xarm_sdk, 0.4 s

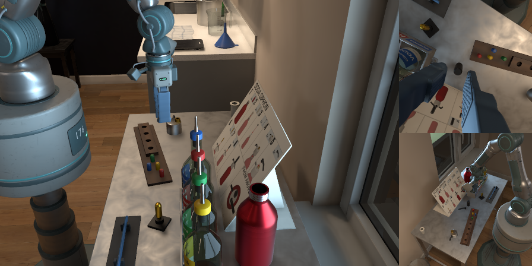R 442 -89 258, -1 -1 -100, -28 96 0, 28. Base. Camera 582 -978 707, -4 87 -50, 100 3 -1
arm.set_servo_cartesian([441.7, -88.9, 258.3, -179.8, -0.5, -163.5])
arm.set_gripper_position(267)
base.move(0.0, 0.0, 0.0)

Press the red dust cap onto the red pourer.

arm.set_servo_cartesian([423.7, -46.2, 152.6, -179.8, -0.6, -163.0])
base.move(0.1, 0.0, 0.0)
